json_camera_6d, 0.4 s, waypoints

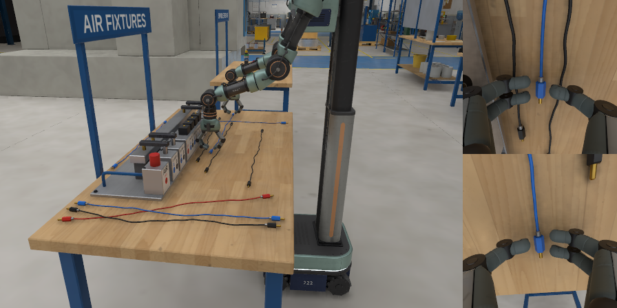R 7 -247 2217, 1 93 36, -98 -6 20, 24, tips 0 -21 130, 12 20 131, -12 20 131. L -92 -22 1644, 1 93 36, 98 6 -17, 23, tips 0 21 129, 12 -20 131, -12 -20 131. Base. Camera 584, -1 -93 -37
{"right": {"position": [0.007, -0.247, 2.217], "rotation": [-0.206, 0.356, -0.911, -0.979, -0.064, 0.196], "gripper": 0.024, "thumb": [0.000, -0.021, 0.130], "index": [0.012, 0.020, 0.131], "middle": [-0.012, 0.020, 0.131]}, "left": {"position": [-0.092, -0.022, 1.644], "rotation": [0.181, -0.358, 0.916, 0.983, 0.060, -0.171], "gripper": 0.023, "thumb": [0.000, 0.021, 0.129], "index": [0.012, -0.020, 0.131], "middle": [-0.012, -0.020, 0.131]}, "base": [0.000, 0.000, 0.000]}

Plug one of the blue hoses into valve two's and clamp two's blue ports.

{"right": {"position": [0.007, -0.234, 2.222], "rotation": [-0.205, 0.358, -0.911, -0.979, -0.067, 0.194], "gripper": 0.024, "thumb": [0.000, -0.021, 0.130], "index": [0.012, 0.020, 0.131], "middle": [-0.012, 0.020, 0.131]}, "left": {"position": [-0.093, -0.008, 1.649], "rotation": [0.180, -0.358, 0.916, 0.984, 0.062, -0.169], "gripper": 0.023, "thumb": [0.000, 0.021, 0.130], "index": [0.012, -0.020, 0.131], "middle": [-0.012, -0.020, 0.131]}, "base": [0.000, 0.000, 0.000]}
